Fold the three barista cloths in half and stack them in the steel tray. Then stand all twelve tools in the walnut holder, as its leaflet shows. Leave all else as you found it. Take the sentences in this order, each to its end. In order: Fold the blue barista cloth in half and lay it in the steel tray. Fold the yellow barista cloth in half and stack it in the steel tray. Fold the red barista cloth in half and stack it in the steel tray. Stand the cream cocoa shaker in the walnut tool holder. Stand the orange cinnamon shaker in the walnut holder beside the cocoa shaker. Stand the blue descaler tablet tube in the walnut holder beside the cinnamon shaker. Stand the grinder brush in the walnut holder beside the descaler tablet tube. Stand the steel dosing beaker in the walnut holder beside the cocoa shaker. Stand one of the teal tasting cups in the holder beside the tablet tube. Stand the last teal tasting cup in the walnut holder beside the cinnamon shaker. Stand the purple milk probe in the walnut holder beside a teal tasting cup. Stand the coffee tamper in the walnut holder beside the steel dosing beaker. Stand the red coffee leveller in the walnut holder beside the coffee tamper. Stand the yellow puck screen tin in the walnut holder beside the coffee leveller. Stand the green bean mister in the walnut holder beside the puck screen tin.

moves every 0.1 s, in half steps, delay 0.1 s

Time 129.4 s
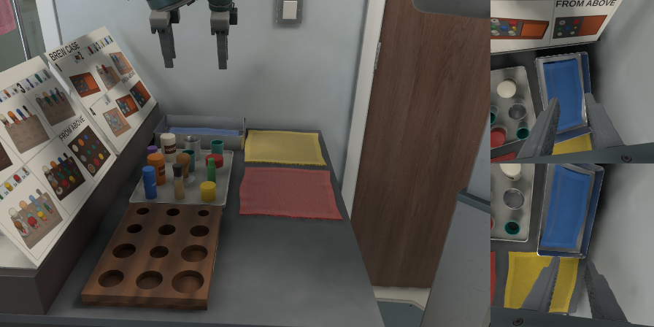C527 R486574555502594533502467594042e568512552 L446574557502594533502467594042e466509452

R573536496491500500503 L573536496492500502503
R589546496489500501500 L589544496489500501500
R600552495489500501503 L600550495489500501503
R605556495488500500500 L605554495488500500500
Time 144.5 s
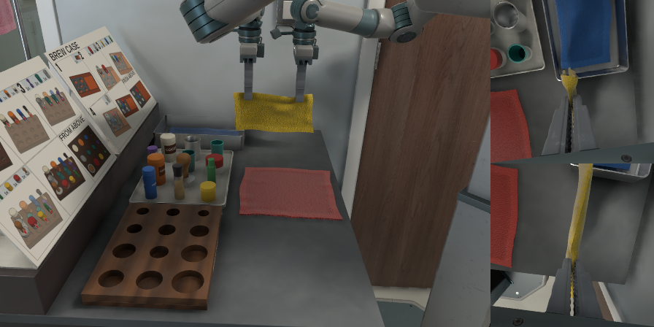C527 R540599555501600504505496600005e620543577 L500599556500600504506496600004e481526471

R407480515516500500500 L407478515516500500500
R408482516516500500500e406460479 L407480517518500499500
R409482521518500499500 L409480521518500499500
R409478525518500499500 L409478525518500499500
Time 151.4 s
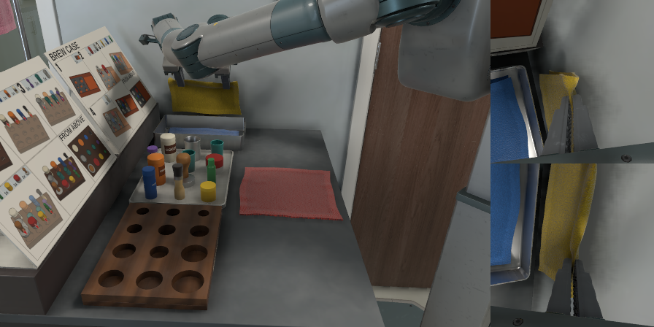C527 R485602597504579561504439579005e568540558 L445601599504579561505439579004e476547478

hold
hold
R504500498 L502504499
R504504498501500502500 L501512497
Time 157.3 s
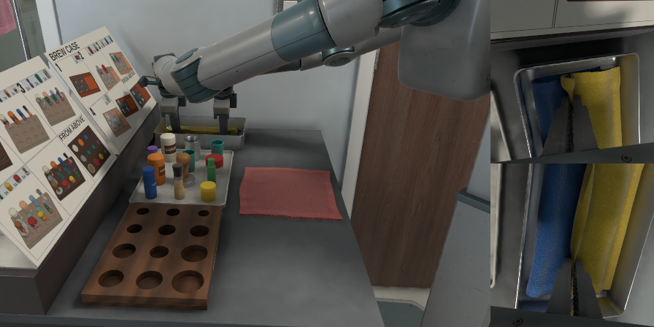C527 R484637568501594534502466594005e567556544 L444637569501594534502466594004e477558469

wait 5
L502498499
hold
hold
L502496499
hold
hold
R504494500 L502492499
R504488500497500499500 L501488502
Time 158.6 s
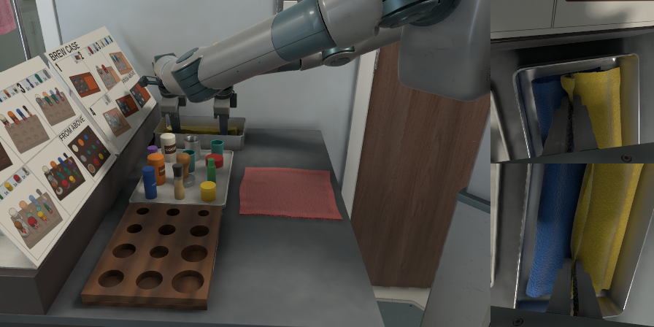C527 R484637568501594534502466594005e567556544 L444637569501594534502466594004e477558469

R505482502 L501482502
R505476502 L502476504500502500500
R506472503500502500500 L502472504
R506468503 L502468504
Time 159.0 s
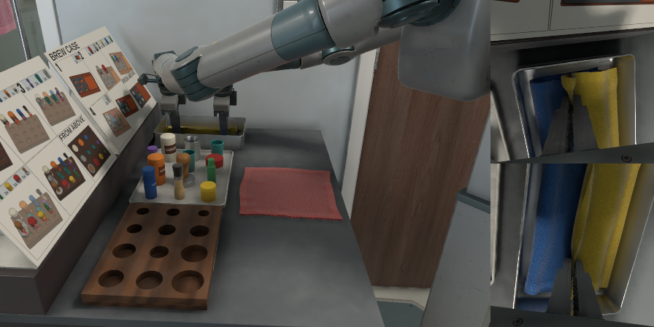C527 R484635569501594533502467594005e568555546 L443634570501594534502466594004e476557469

R506466503e494480510 L502466504
R506466503500502500500 L504466503501502502500
R504466500 L504466503
R505470493499504498500 L504468498
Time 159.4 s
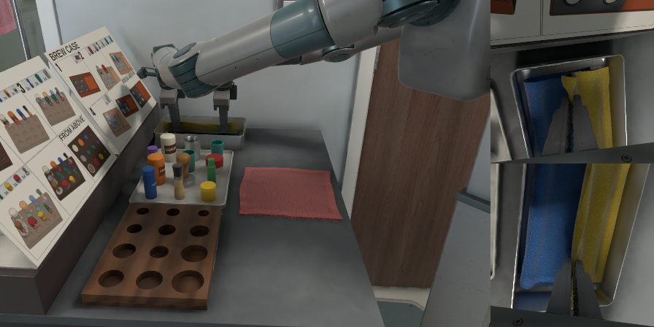C527 R484629569501594534503466594005e568553549 L443629571501594534503466594004e475555469

R505476484 L503476489500502500500e490486494
R504486475 L503484480
R503496473500502500500 L500498475498504501500
R503508473 L503506476
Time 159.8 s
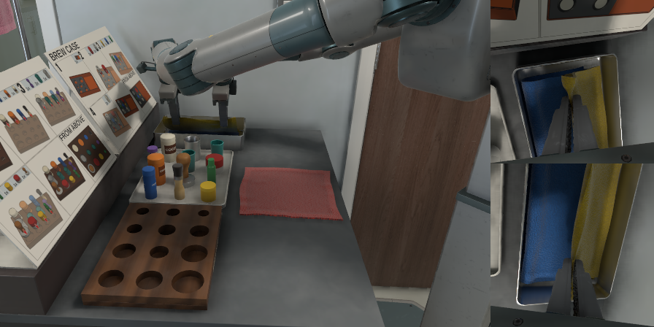C527 R484626567502594534504466594005e567552548 L443626569501594534504466594004e473553465

R504516477 L502518478
R504522482 L502522483
R504524486 L502524487500500500500
R506524490 L501524490
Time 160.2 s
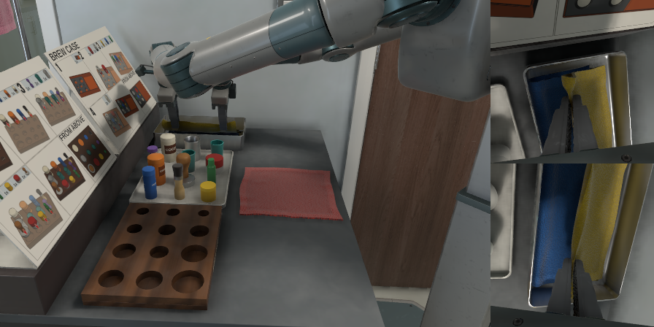C527 R483629563502594534505466594005e567554545 L443629566501594534505466594004e473555463

R505522493 L502522492
R505518493 L502518492
R506512494 L502512495
R506508494 L502508495
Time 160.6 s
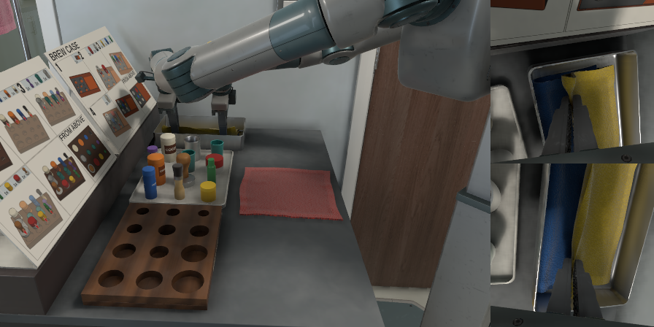C527 R484633562502594534505466594005e567555544 L443633564502594534505466594004e473557462

hold
hold
R504498498
L502498499
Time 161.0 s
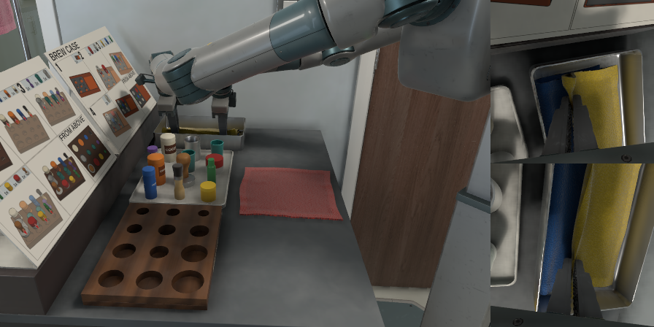C527 R484634562502594534505466594005e567555543 L443634564502594534505466594004e473557462

hold
hold
R505500502498502501500 L504500500
R506504503 L503506501
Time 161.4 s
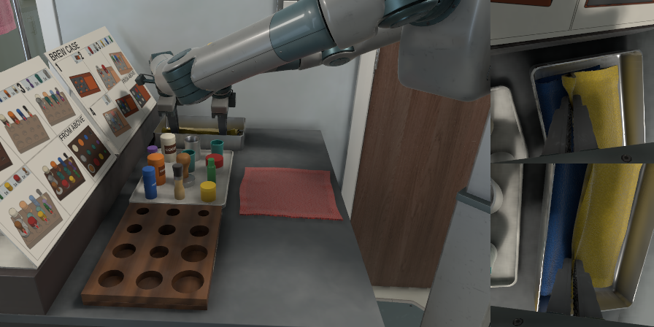C527 R483634562502594534505466594005e566555543 L443634564502594534505466594004e473557462

R506510506 L505510504
R507514508 L504514507
R506510515500500500500 L503510514
R507506521 L503506519500498500500
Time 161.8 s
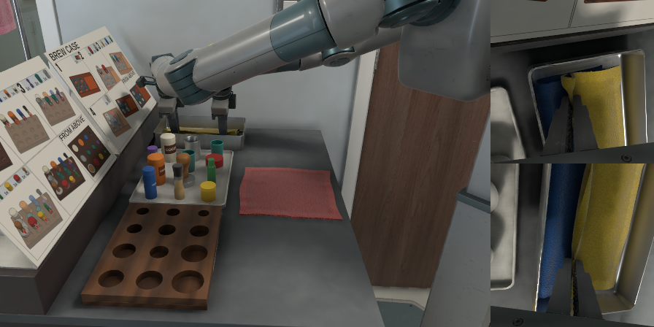C527 R484637563502594534505466594005e566556542 L443637565502594534505466594004e475558464

R507500528500498500500 L505500525
R507498528 L503498526498498501500
R507494528 L502492524498498501500
R506490524 L504488523
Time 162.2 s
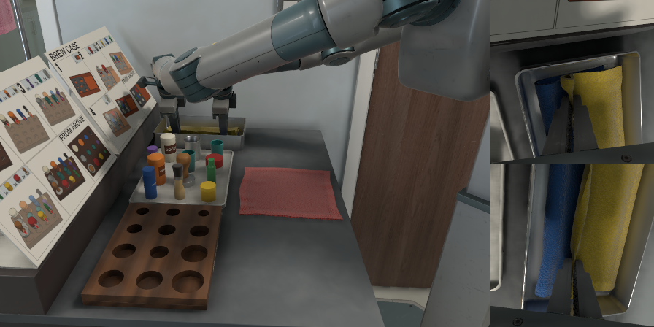C527 R484637568502594534505466594005e566555543 L444637570502594534504466594004e477557470

R507482521 L503480519
R506476515 L504476516
R505472513 L503472514
R505470513 L503472514
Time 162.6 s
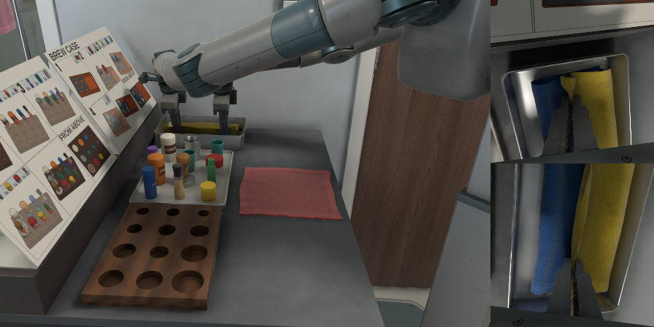C527 R484634571502594534504466594005e567554546 L444634573502594534504466594004e477556473

R505470513500502500500 L503470514500502500500
R506470511 L502470512
R506472511 L502470512
R505474509 L503474510
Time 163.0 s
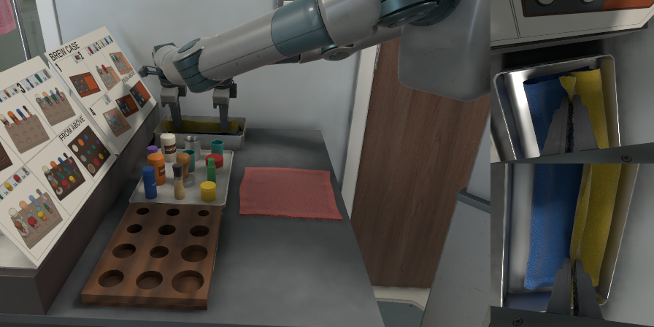C527 R484629573502594534505466594005e567552548 L444629575502594534505466594004e477553475

R505484502 L504484503
R506496490 L502496492
R506508483 L502508483
R504514477 L502514478
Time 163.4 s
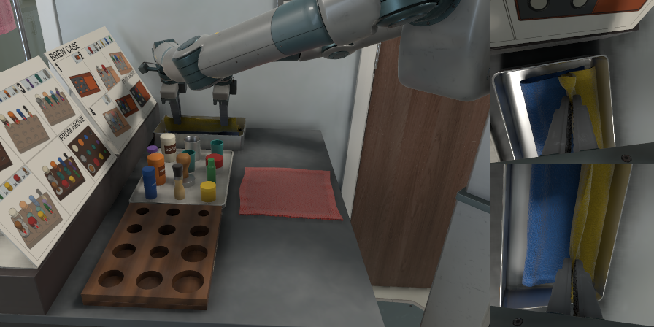C527 R484629572502594534505466594005e568552549 L444629574502594534505466594004e477553474

R504516477 L501516477
R504518477 L502516478
R505518479 L502516478
R505516479 L503514480
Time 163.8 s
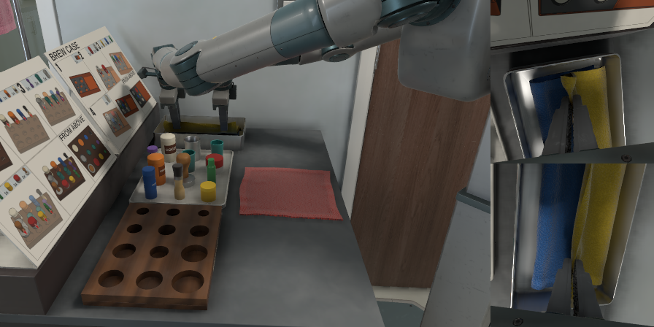C527 R484632569502594534505466594005e567554546 L444632571502594534505466594004e476555470

R504512482 L501512481
R505510484 L502510483
R505508488 L502508487
R506506490 L504506491
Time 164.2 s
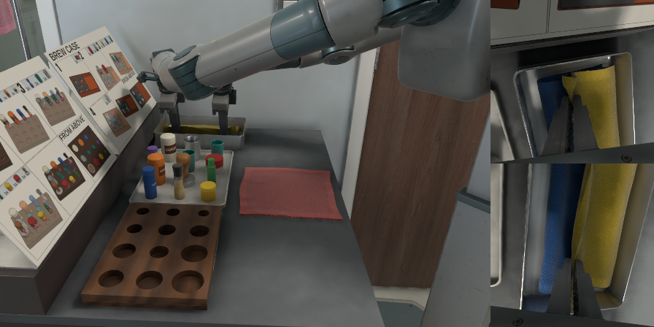C527 R484634566502594534505466594005e567555544 L444634568502594534505466594004e476557468

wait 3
L502496499
hold
hold
R504496500500502500515 L502496499501502502515
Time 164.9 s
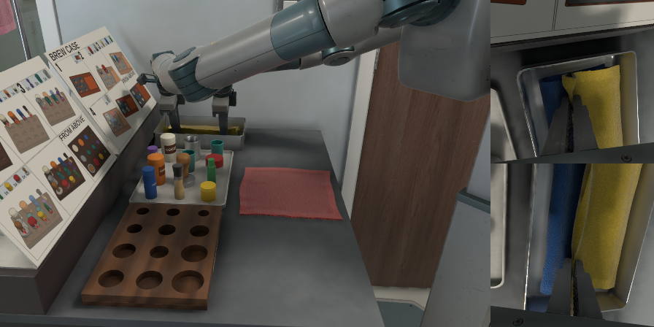C527 R484635566502594534505466594005e567555544 L444635568502594534505466594004e476557467

hold
R504490495500500500500 L503490496
R505482493 L505484493
R505472488 L505472488
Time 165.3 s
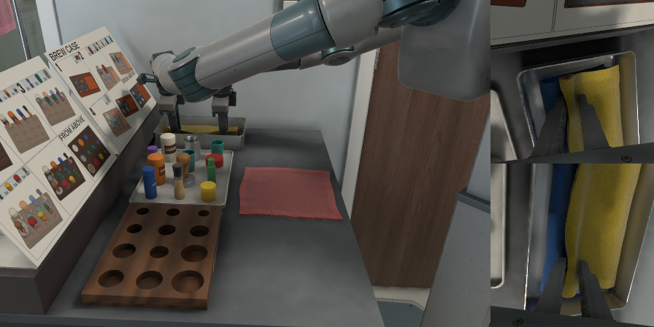C527 R484634565502594534506466594020e567555544 L444634568502594534506466594019e475557466

R503464485500500500503e494482506 L503464485500500500503
R503456485 L502454483
R503450485500500500505 L502450483500500500505
R505446488 L501446486
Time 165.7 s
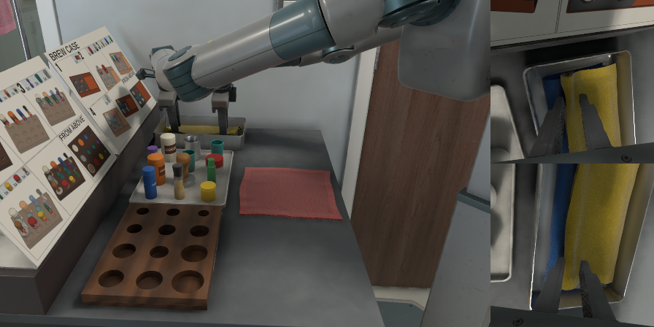C527 R484629563502594534505466594028e567553547 L443629565502594534506465594027e472555462

R504444491500500500504 L503444489500500500504
R505444493 L504444491e484474493
R503444494500500500504 L505444493499500498504
R502444492 L503446494
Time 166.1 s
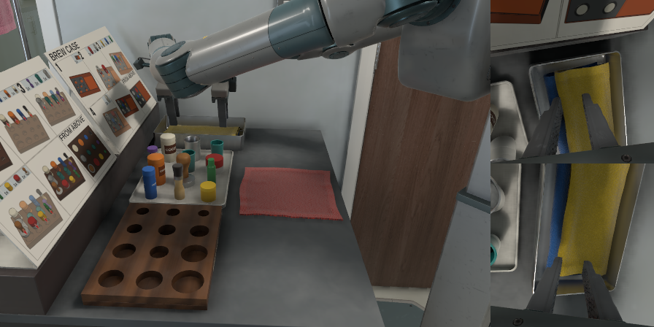C527 R484620562502594534505466594036e567551550 L444620564502594535505465594035e469551459

R503448494500500500503 L503448494500500500503
R504456495 L503454494
R504462495 L504460495
R504470495 L503468496
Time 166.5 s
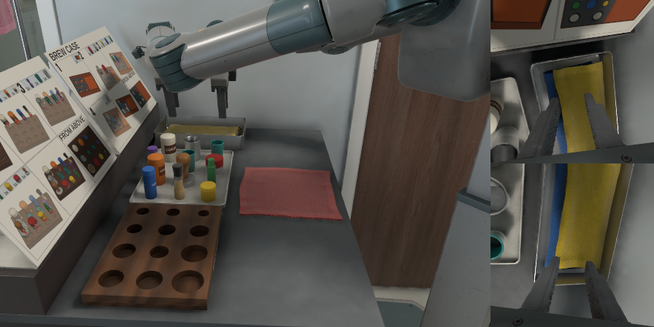C527 R484612561502594534505466594039e567548551 L444612563502594535505465594038e468548457

R503476496 L503478496
L504486498
hold
R504496500
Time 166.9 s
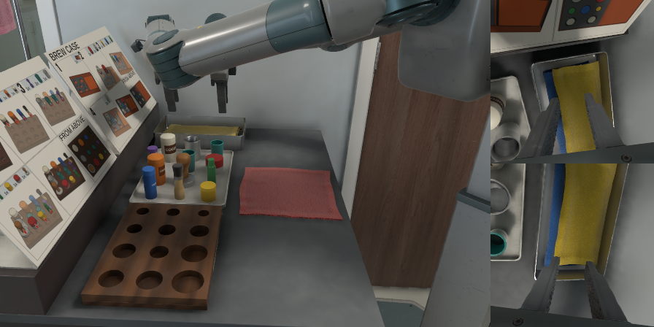C527 R484609560502594534505466594039e567547552 L444609562502594535505465594038e467547457

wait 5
R503498501
hold
hold
hold
R514496488498500501500 L514496488498500501500
R525494475496500500503 L525494475496500500503
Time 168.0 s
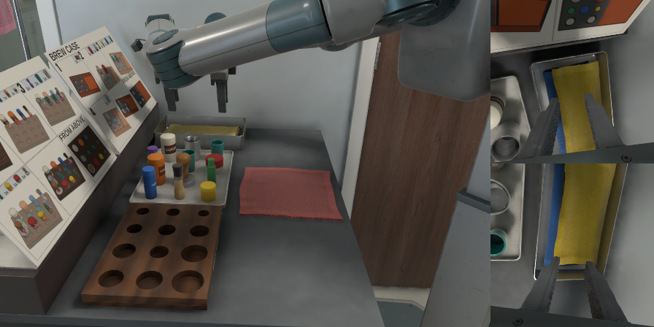C527 R484609560502594534505466594039e567547552 L444609562502594535505465594038e467547457

R542494456494502501500 L542494456494500501500
R557492441491502500503e525520529 L558492443491500500500
R568492428491502500500e531506544 L571492429491502500500
R576492419488500500500e530488554 L577490421488502500504
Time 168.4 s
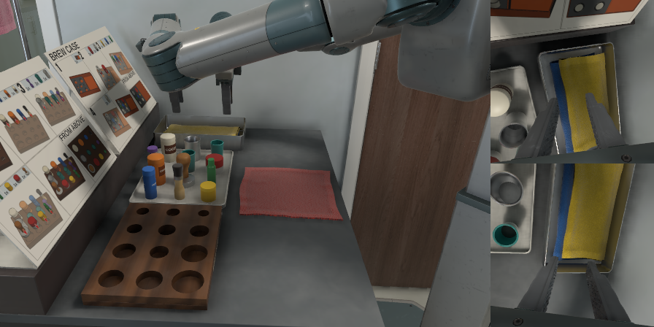C527 R490608553502595531506469595043e572551557 L450608555501595531505469595041e465547449

R583492415488500500500e526474556 L582492416488502500500
R586492411487502501505e521462555 L582492413487502501500
R586492411486502499500e515450549 L584492412487500501500
R586492411486502499500e510446543 L585492414487500501505
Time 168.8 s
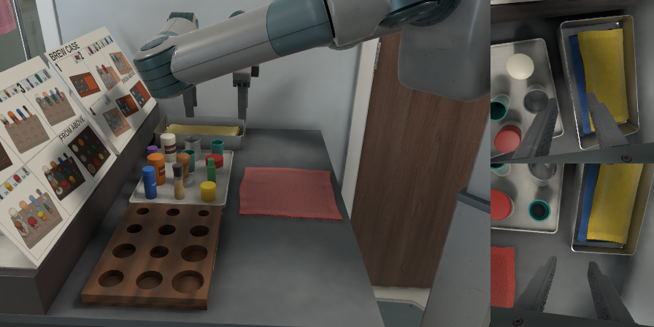C527 R503607539500597526507474596048e576546567 L463607542501597525507475597045e464547439

R586492411486502499500e508450535 L584492412486502499500
R588494410486502499504e505460525 L584492412486502499500
R586492411486502499500 L583490415487502498500
R586494411486502499503e505492509 L585492414488500500505
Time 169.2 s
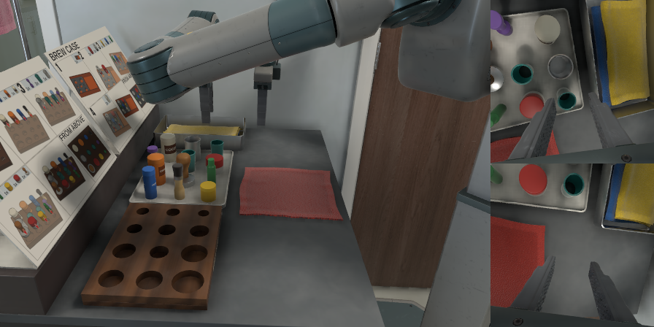C527 R517606525500598519507481598052e577539572 L477606527500598518507482598050e463547431

R585498410486502499500e505508502 L584498412487502501500
R583506411487500498500 L583506411487502501500
R580516410487500498500 L580516413486502499500
R577528412488500500500 L576528415486500499500
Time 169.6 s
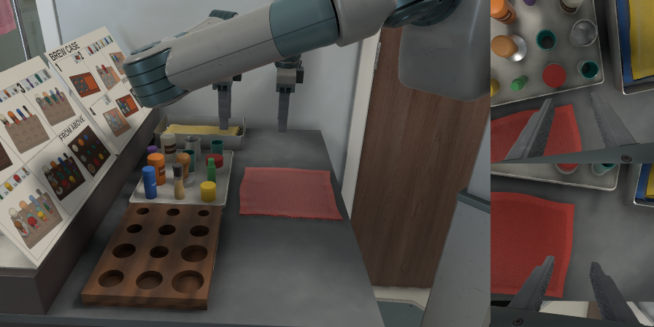C527 R530606510500599512508488599055e578542572 L491606513500599512508488599055e463547425

R572542415488500500500 L573542416488500500500
R566552418488500500500 L567552419488500500500
R560558423490500499500 L561560425490500499500
R553560430491500500500 L554560432490500499500
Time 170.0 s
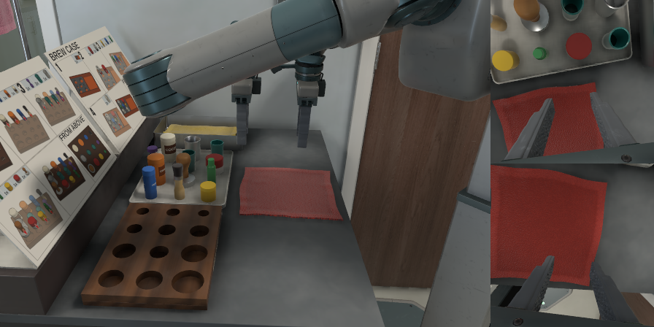C527 R542613496500600505508495600055e579552567 L502613499500600505508495600055e465551419

R545556441493500499500 L545556441493500499500
R539548451493500499500 L539546451494500501500
R532536462 L532536462496500500500
R523526471496500500500 L524526473496500500500
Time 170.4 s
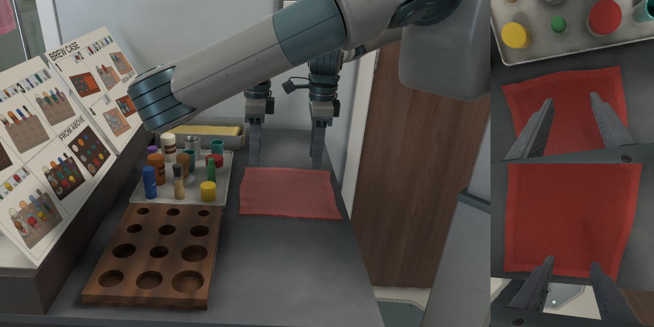C527 R550623485500600501508499600055e581560563 L510623489500600501507499600055e468556415

R514516483 L514516483
hold
hold
hold
